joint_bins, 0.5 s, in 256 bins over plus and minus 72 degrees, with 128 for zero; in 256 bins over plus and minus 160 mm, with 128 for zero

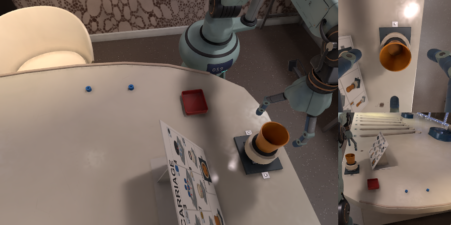R joints 10 34 54 1 87 -62, 589 -106 232, 0 0 -100, 62 78 -1, 119, tips 0 -68 146, 59 34 147, -59 34 147. Torso joints 302. Base. Camera 778 -492 723, -51 16 -84, 29 96 1

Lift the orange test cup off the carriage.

128 130 127 128 127 130 215 128 128 128 128 128 128 128 128 128 128 128 128 128
